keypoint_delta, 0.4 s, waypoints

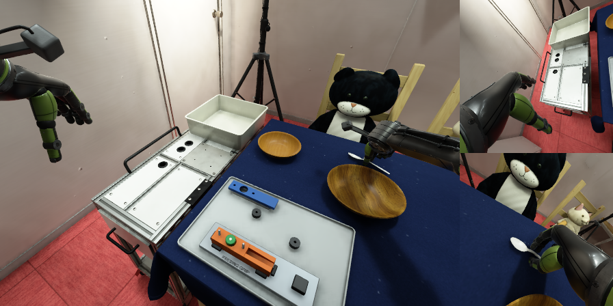R 491 496 565, 10 99 11, 68 -15 71, 17, tips 15 31 124, 24 63 125, 6 63 125, -10 40 66, -21 39 60. L -293 221 322, 0 100 0, 12 0 -99, 96, tips 15 12 123, 21 -106 124, 4 -106 125, -13 -107 122, -28 -104 102. Base. Camera 516, 0 63 77, 100 0 0

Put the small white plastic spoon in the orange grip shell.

R504501506487500487495504492t500500500i500500500m500500500r500500500l500500499 L500500500 B500500500
